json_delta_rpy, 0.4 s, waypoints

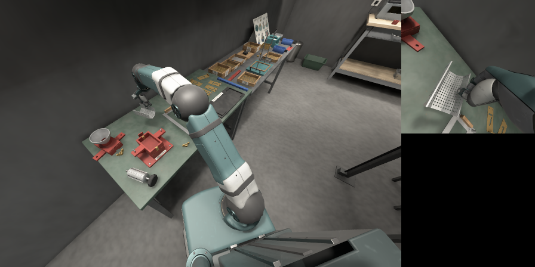R 677 292 126, -7 -22 -97, 77 61 -19, 0, tips 33 50 119, 21 46 121, 4 46 118. Base. Camera 13 154 648, 59 -15 -79, -25 -97 0

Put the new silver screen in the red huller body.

{"arm": {"position": {"x": -91.5, "y": -2.5, "z": 30.3}, "rotation": {"roll": 3.5, "pitch": 2.2, "yaw": -4.7}, "thumb": {"thumb_x": -21.7, "thumb_y": 13.3, "thumb_z": -7.0}, "index": {"index_x": -0.6, "index_y": -5.4, "index_z": -2.7}, "middle": {"middle_x": 0.3, "middle_y": 0.3, "middle_z": 0.2}}, "base": {"forward": 0.1, "left": 0.0, "turn_left": 0.0}}
